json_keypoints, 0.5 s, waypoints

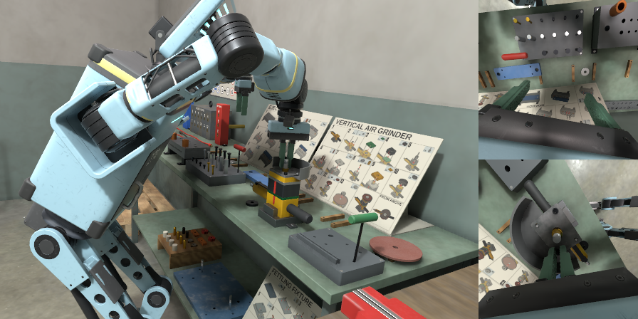R 494 -46 158, 1 -1 -100, -99 -11 -1, 9. L 347 387 255, 2 1 -100, -21 98 0, 106. Base. Camera 379 -1048 407, -2 97 -24, 100 3 7
{"right": {"points": [492.7, -44.9, 277.7, 508.1, -44.5, 157.8, 479.6, -47.6, 157.6]}, "left": {"points": [345.4, 386.3, 374.8, 334.0, 448.5, 255.0, 360.4, 325.5, 254.6]}, "base": [0.0, 0.0, 0.000]}

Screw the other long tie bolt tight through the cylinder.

{"right": {"points": [493.0, -44.5, 277.7, 503.8, -46.2, 157.8, 483.8, -45.8, 157.6]}, "left": {"points": [345.0, 385.5, 375.3, 333.7, 447.8, 255.5, 360.1, 324.8, 255.1]}}
